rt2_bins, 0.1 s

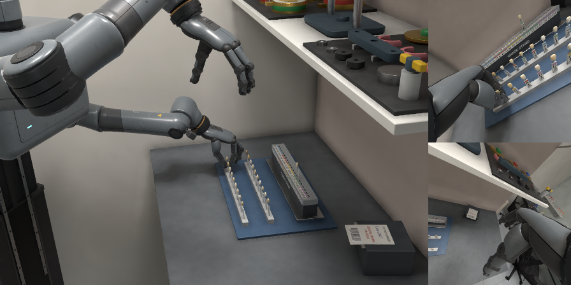R 496 96 469, 0 0 -100, 100 0 0, 96, tips 17 -13 122, 29 106 123, 6 107 125, -18 107 121. L 332 482 53, 9 5 -99, -81 -58 -10, 8, tips 23 -41 123, 24 -55 124, 6 -76 125, -15 -76 121. Base. Camera 890 -783 804, -38 81 -44, 91 41 -4

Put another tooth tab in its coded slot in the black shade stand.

0 128 128 128 128 128 128 0 128 128 128 128 128 128 128 128 128 128 128 128 128 128 138 128 128 128 255 128 128 128 128 128 128 128 128 128 128 128 128 128 128 128
